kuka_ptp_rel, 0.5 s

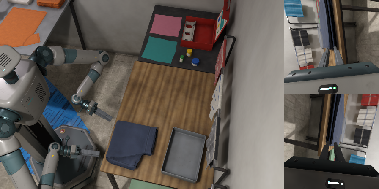R joints 41 43 -110 134 -44 -88 11, 461 -126 860, 92 21 -34, 35 0 94, 20. L joints 48 41 -117 134 -43 -91 15, 467 130 859, 92 -21 -34, -34 0 -94, 20. Torso joints 763. Base. Camera 899 -620 2436, -14 53 -84, 97 22 -2

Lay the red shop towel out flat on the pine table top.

R: PTP_REL {A1 5.60, A2 2.15, A3 -1.28, A4 3.58, A5 -0.01, A6 2.07, A7 -4.01}
R: GRIP(25.4)
L: PTP_REL {A1 5.01, A2 3.22, A3 -1.04, A4 3.85, A5 -1.30, A6 2.86, A7 -4.41}
L: GRIP(25.3)
